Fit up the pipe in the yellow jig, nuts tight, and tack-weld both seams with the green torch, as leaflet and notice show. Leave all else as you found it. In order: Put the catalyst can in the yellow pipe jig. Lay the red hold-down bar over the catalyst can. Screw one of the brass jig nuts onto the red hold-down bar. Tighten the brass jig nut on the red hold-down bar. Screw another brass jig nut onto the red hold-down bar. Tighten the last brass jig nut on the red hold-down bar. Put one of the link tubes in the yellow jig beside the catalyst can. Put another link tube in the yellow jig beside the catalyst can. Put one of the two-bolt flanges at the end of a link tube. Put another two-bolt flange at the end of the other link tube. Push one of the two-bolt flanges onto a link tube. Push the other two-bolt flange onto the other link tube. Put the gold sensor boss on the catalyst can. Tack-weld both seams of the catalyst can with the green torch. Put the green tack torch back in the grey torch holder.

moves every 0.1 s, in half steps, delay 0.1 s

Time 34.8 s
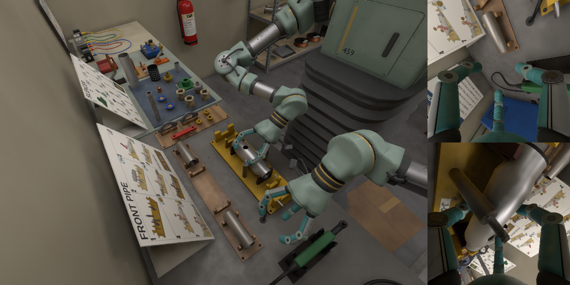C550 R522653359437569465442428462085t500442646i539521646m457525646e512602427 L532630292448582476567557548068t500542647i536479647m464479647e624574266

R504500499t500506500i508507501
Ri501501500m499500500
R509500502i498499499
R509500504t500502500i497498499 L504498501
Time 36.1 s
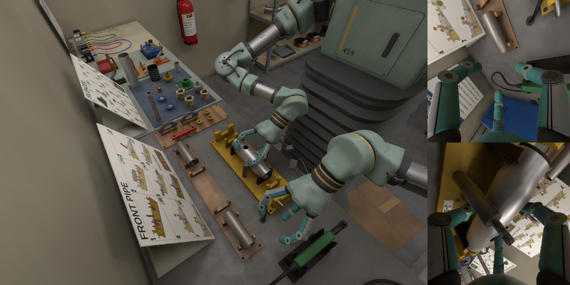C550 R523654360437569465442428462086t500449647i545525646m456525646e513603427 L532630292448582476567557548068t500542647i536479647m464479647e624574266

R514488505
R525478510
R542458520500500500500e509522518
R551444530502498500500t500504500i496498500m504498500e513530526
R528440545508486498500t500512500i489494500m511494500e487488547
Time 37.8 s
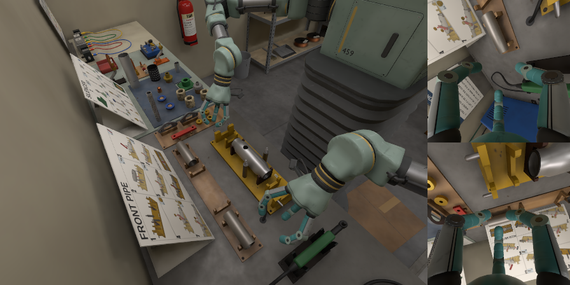C550 R489639393475592470490467406035t500474646i522512645m479512645e506565476 L532630292448582476567557548068t500542647i536479647m464479647e624574266

R386534547525430485500i502501501m498501501e491518473
R389554541521428484500e485550448
R395570533516428483500e481572424
R402576529514430482500
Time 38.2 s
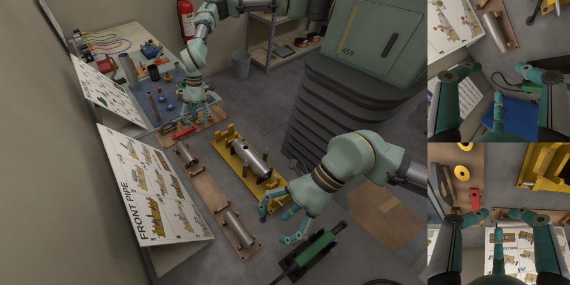C550 R471644400493597478523480405041t500472646i524514646m475514646e506564476 L532630292448582476567557548068t500542647i536479647m464479647e624574266

R421568524511440485500
R444552516507454488500
R469532510504470493500
R487516505
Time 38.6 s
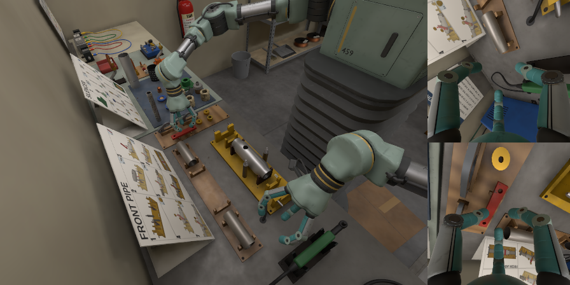C550 R459654404507598483547482414041t500472646i524514646m475514646e503573464 L532630292448582476567557548068t500542647i536479647m464479647e624574266

hold
hold
hold
hold
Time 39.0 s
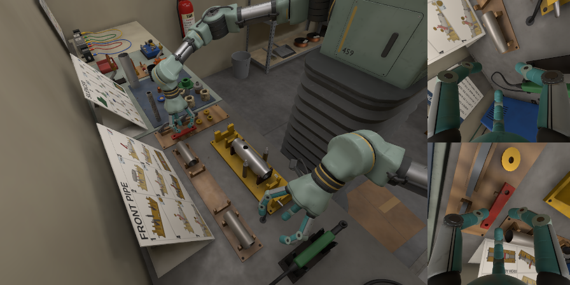C550 R457656405510598484553481417041t500472646i524514646m475514646e503575461 L532630292448582476567557548068t500542647i536479647m464479647e624574266

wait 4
R504496501
hold
hold
hold
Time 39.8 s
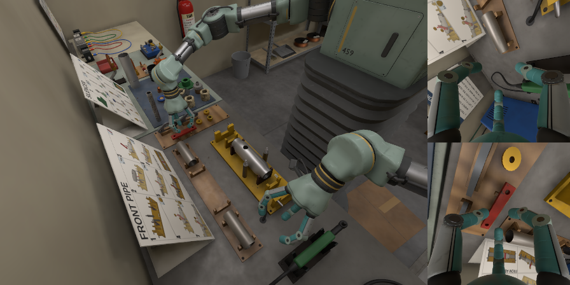C550 R456656405510598484553482417041t500472646i524514646m475514646e503575461 L532630292448582476567557548068t500542647i536479647m464479647e624574266

R505508497502500501500
R507522496
R509534496
R509538496502500500500
R509536496
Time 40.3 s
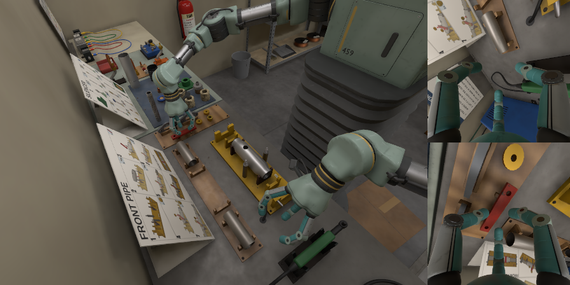C550 R457660404509598485553482417041t500472646i524514646m475514646e503577459 L532630292448582476567557548068t500542647i536479647m464479647e624574266

R509530496
hold
R508508498
R506500500500500502500
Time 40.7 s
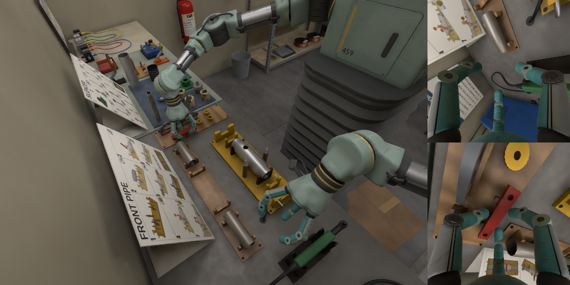C550 R457665403510598486553482417041t500472646i524514646m475514646e503580457 L532630292448582476567557548068t500542647i536479647m464479647e624574266

R506498500t500503500i497498500m503498500
Rt500510500i496498500m504498500
Ri496498500m504498500
Rt500499500i496498500m504498500
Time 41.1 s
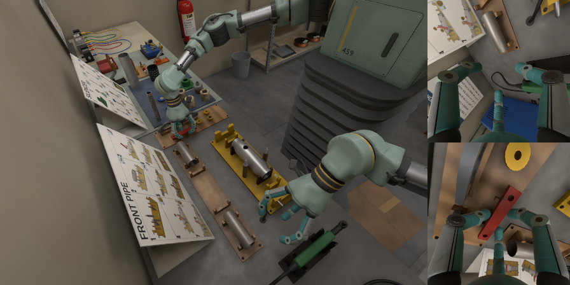C550 R457665403509599486553483417034t500476647i522513647m478513647e503580457 L532630292448582476567557548068t500542647i536479647m464479647e624574266

Ri496497500m504497500
Ri496497500m505497500
Rt500506498i495496497m505496497
Rt500517494i483490490m517490490
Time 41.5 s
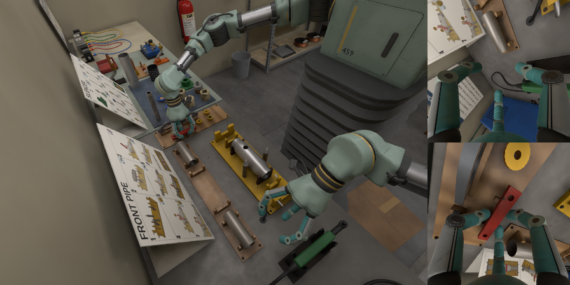C550 R457665403509598486553483417031t500474647i519511647m482511647e503580457 L532630292448582476567557548068t500542647i536479647m464479647e624574266

Rt500527488i473484481m527484481
Rt500528485i473483479m527483479
Rt500527486i481484485m520484485
Rt500525487i485486489m515486489
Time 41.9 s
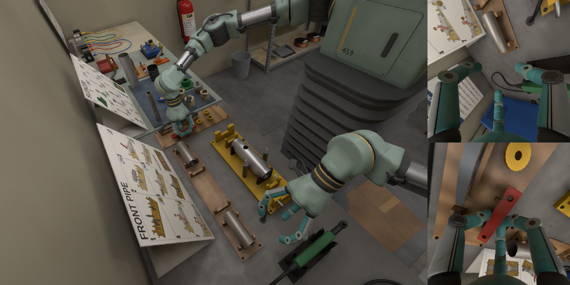C550 R457665403509599486553483417013t500477646i506509640m494509640e503580457 L532630292448582476567557548068t500542647i536479647m464479647e624574266

Rt500524488i487487490m513487490
Ri488488490m512487490
Rt500522489i489488491m511488491
Rt500521490i490489492m510489492
Ri490489493
R506494500t500520491i491490493m509489493
